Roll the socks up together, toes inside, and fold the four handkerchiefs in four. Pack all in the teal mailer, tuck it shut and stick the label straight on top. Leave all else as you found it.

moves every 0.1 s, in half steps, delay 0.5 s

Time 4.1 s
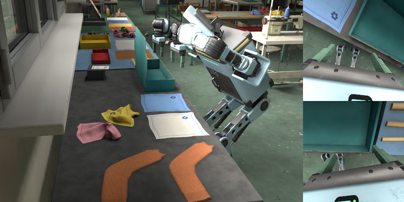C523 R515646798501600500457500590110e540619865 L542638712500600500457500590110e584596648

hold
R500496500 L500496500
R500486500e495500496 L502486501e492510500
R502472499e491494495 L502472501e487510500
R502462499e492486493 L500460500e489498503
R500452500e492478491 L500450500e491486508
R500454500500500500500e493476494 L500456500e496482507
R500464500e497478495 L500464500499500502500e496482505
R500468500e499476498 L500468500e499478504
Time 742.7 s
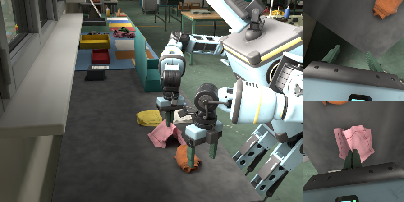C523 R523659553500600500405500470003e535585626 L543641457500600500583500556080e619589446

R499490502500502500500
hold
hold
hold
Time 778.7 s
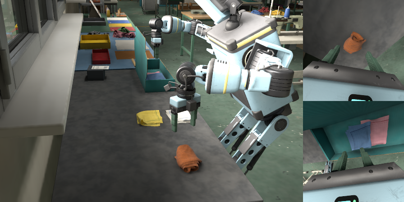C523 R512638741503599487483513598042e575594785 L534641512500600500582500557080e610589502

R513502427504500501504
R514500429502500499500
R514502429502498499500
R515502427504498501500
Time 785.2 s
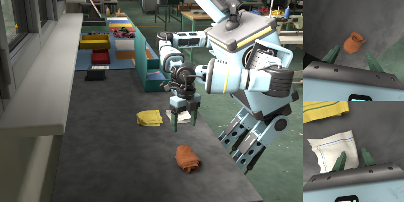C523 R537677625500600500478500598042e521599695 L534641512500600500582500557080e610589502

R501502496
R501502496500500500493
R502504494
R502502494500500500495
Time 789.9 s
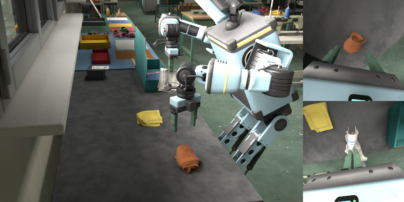C523 R528630654500600497482503598004e526577729 L534641512500600500582500557080e610589502

hold
R498500499
hold
hold
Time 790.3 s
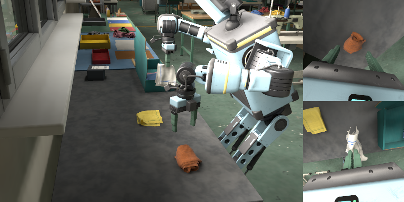C523 R525628670501600492482508598004e533581749 L534641512500600500582500557080e610589502

hold
hold
hold
hold
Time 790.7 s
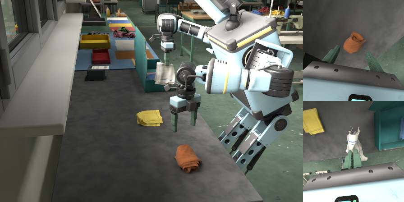C523 R524627671501600492482508598004e534581751 L534641512500600500582500557080e610589502

hold
hold
hold
hold
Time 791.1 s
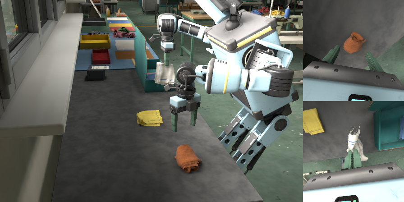C523 R524627671501600492482508598004e534581751 L534641512500600500582500557080e610589502

hold
hold
hold
hold
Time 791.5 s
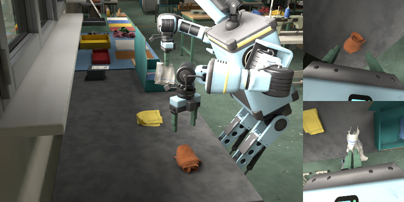C523 R524627671501600492482508598004e534581751 L534641512500600500582500557080e610589502

hold
hold
hold
hold
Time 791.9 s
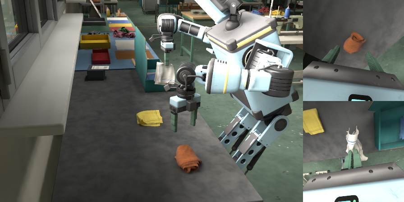C523 R524627671501600492482508598004e534581751 L534641512500600500582500557080e610589502

hold
hold
hold
hold
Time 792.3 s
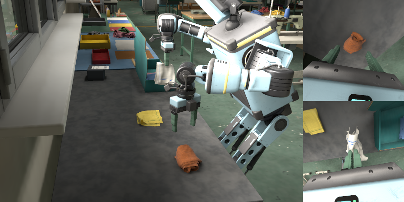C523 R524627671501600492482508598004e534581751 L534641512500600500582500557080e610589502

hold
hold
R499500504498500499500
R495498526492500498500
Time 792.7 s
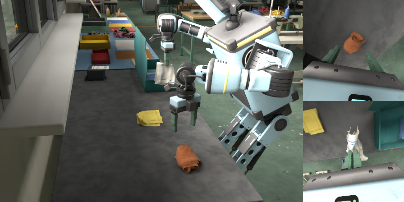C523 R524627671501600492482508598004e534581751 L534641512500600500582500557080e610589502

R489498551486500498500e542516562
R486498563482502497500e555518574
R486496563482500497500
R486496561482500497500
R486498561485500496500
R486506561485500496500
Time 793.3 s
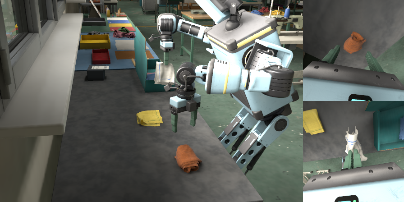C523 R523627677502599487482513597004e539583758 L534641512500600500582500557080e610589502

R486516561484500497500
R488520563484500497500
R488520561484500497500
R486520561484500497500
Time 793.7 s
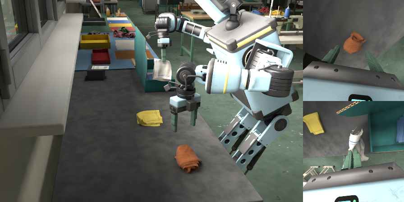C523 R520627690505596474483527595004e551588771 L534641512500600500582500557080e610589502

R488522557484502497500
R493528538490500497500
R497538516494500498500
R498542506496500499500
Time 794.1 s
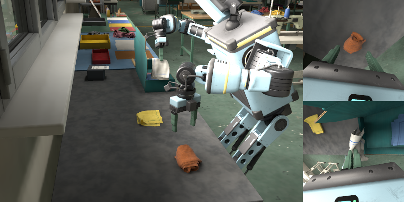C523 R518630703507592462483539591004e564593780 L534641512500600500582500557080e610589502

R499542504496500499500
R499542504496500499500
R500542506496500501500
R500536508
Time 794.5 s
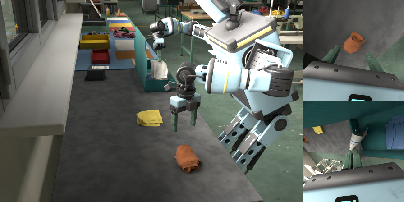C523 R516635711509589454484546587004e570595783 L534641512500600500582500557080e610589502

R498530508
R498526508
R499524510
R497522516
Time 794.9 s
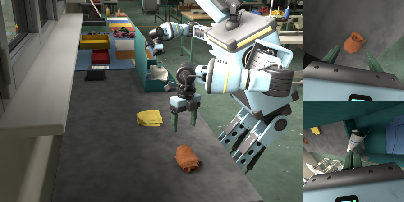C523 R516646712509587451485550585004e572597784 L534641512500600500582500557080e610589502

R496518522498500499500
R497516526
R496516528498500499500
R495514532498500499500
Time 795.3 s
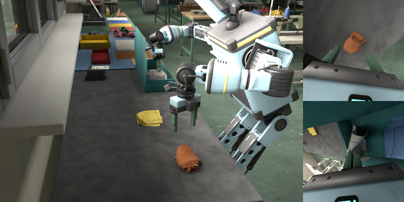C523 R515651714509587451484550585004e573598785 L534641512500600500582500557080e610589502

R494512536496500499500
R493514538496500499500
R494514536496500499500
R494516536496500499500
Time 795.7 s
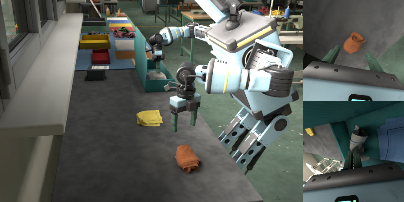C523 R514655719509586449485551584004e575599785 L534641512500600500582500557080e610589502

R494518536496500499500
R493518538496500499500
R494516536496500499500
R494518534496500499500
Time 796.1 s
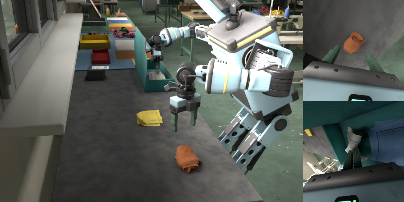C523 R513658726510584447485554583004e576599786 L534641512500600500582500557080e610589502

R495518532496500499500
R495518530496500499500
R496518528496500499500
R495518526496500499500
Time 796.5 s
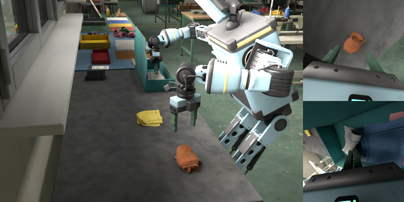C523 R511662735510582444485557581004e577599786 L534641512500600500582500557080e610589502

R496516522
R496516520498500501500
R497514518
R499510512498500499500
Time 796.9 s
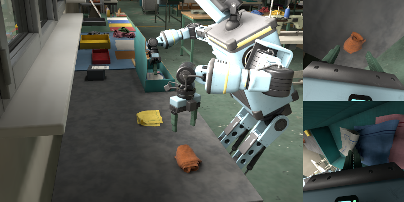C523 R510665741511581442486559579004e577600786 L534641512500600500582500557080e610589502

hold
R499500502
hold
hold
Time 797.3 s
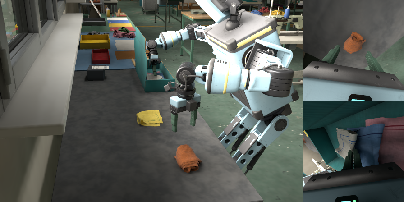C523 R509669746511579440486561578004e575601786 L534641512500600500582500557080e610589502

hold
R500498500500500500509
R499496504502500501523
R498494506
R499494504502500501514
R499494504
